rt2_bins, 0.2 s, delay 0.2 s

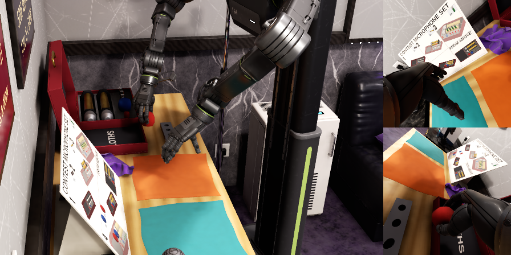R 384 -169 90, 0 0 -100, 64 77 0, 34, tips 13 13 104, 21 60 105, 5 59 105, -8 35 47, -18 35 43. L 415 226 177, 0 0 -100, -100 0 0, 81, tips 13 10 103, 18 -89 104, 3 -90 105, -11 -90 102, -24 -88 86. Base. Camera 883 1353 911, -35 -81 -47, -92 39 3

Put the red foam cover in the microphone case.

0 134 101 129 127 127 99 197 128 129 127 128 127 127 128 127 128 128 128 128 128 128 128 128 128 128 128 128 128 0 128 128 128 128 128 128 128 128 128 128 128 128 128 128 128 128 128 128
